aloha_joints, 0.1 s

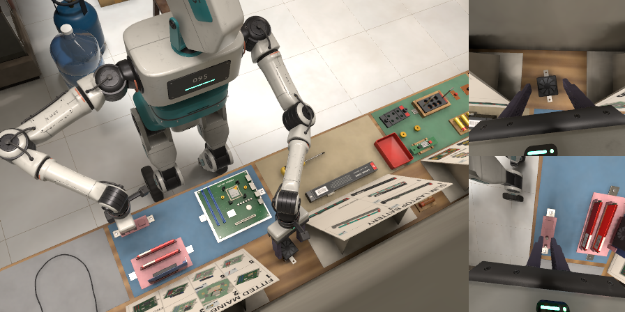R joints 71 78 -81 119 -98 83 -48, 365 -360 51, 0 0 -100, 100 -1 0, 19. L joints 73 6 -66 54 -133 84 52, 670 84 70, 34 6 -94, 17 -99 0, 84. Torso joints 350. Base. Camera 770 -302 1335, -34 27 -90, 46 89 9
[1.267, 0.108, -1.149, 0.937, -2.324, 1.467, 0.903, 0.66, 1.239, 1.366, -1.421, 2.083, -1.716, 1.453, -0.841, 0.15, 0.350, 0.000, 0.000, 0.000]

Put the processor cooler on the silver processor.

[1.239, 0.097, -1.161, 0.898, -2.330, 1.419, 0.886, 0.66, 1.239, 1.367, -1.421, 2.083, -1.716, 1.453, -0.841, 0.15, 0.350, 0.000, 0.000, 0.000]
